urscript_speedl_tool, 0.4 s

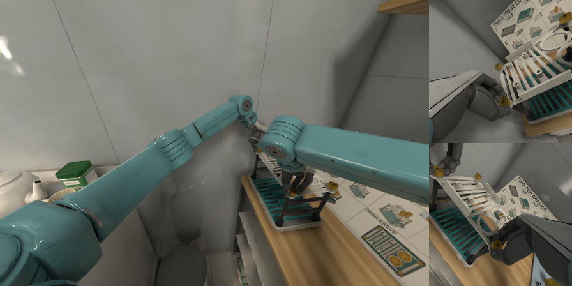R 225 323 296, 0 100 0, 94 0 35, 16, tips 15 31 124, 24 62 125, 7 62 125. L 190 322 526, 0 100 0, -92 0 -40, 17, tips 16 -31 124, 24 -63 125, 6 -62 125. Base. Head 34 29. Camera 508, 0 49 87, 100 0 0

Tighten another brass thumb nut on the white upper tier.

speedl(in_tool([0.000, 0.000, -0.002, 0.00, 0.00, -0.02]), a=5) # right
rq_move(209) # right
set_thumb([-0.005, -0.047, 0.014]) # right
set_index([0.005, 0.026, 0.008]) # right
set_middle([0.002, 0.021, 0.007]) # right
speedl(in_tool([0.000, 0.000, -0.003, 0.00, 0.00, -0.04]), a=5) # left
rq_move(208) # left
set_thumb([0.003, 0.032, 0.008]) # left
set_index([0.003, -0.016, 0.004]) # left
set_middle([-0.002, -0.016, 0.005]) # left
set_base([0.000, 0.000, 0.000])
set_head([0.00, 0.00])
